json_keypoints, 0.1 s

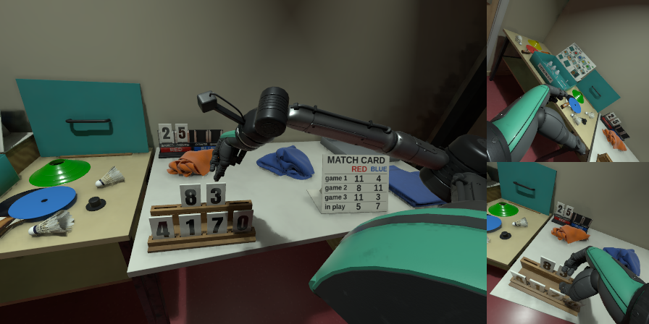R 447 -298 248, 16 29 -94, 85 -53 -2, 20, tips 15 30 125, 24 64 125, 7 64 126, -10 40 66, -21 39 59. L 453 356 319, 42 -88 -22, -89 -45 9, 96, tips 15 12 123, 21 -106 124, 4 -106 125, -13 -107 122, -28 -104 102. Base. Head -42 26. Camera 124 -62 519, 61 -61 -51, -67 -74 8
{"right": {"points": [427.8, -333.8, 361.4, 430.0, -288.0, 248.8, 463.6, -308.8, 247.9], "thumb": [14.7, 29.5, 124.6], "index": [23.9, 63.8, 125.2], "middle": [6.8, 64.3, 125.6], "ring": [-9.6, 40.4, 65.7], "little": [-21.4, 39.1, 59.3]}, "left": {"points": [403.0, 461.8, 346.2, 401.7, 330.2, 324.9, 504.8, 382.1, 313.9], "thumb": [15.0, 12.0, 123.1], "index": [21.1, -105.6, 124.2], "middle": [4.0, -106.2, 125.3], "ring": [-12.6, -106.9, 121.5], "little": [-28.2, -104.4, 102.2]}, "base": [0.0, 0.0, 0.000], "head": [-0.740, 0.448]}

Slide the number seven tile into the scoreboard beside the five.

{"right": {"points": [428.8, -334.5, 354.1, 430.9, -288.7, 241.5, 464.5, -309.5, 240.6], "thumb": [14.7, 29.6, 124.6], "index": [23.7, 63.8, 125.4], "middle": [6.8, 65.0, 125.7], "ring": [-9.7, 40.5, 65.6], "little": [-21.2, 39.2, 59.3]}, "left": {"points": [403.6, 461.4, 346.1, 402.2, 329.8, 324.7, 505.4, 381.7, 313.7]}, "base": [-0.1, -0.2, 0.000]}
